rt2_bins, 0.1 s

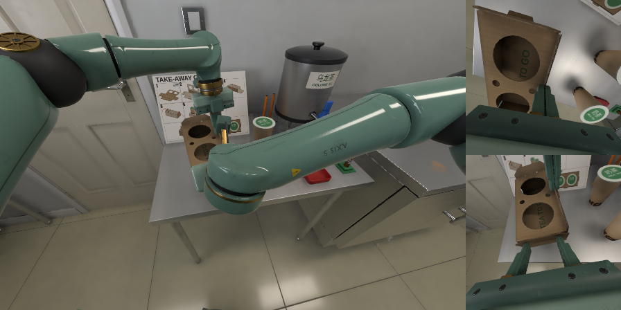R 437 97 188, 62 34 -70, 50 -87 2, 52. L 595 126 195, -8 -10 -99, 51 -86 5, 1. Base. Camera 185 13 488, 71 11 -69, 15 -99 0

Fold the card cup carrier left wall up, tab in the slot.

0 130 129 128 128 128 128 135 128 128 128 128 128 128 255 128 128 128
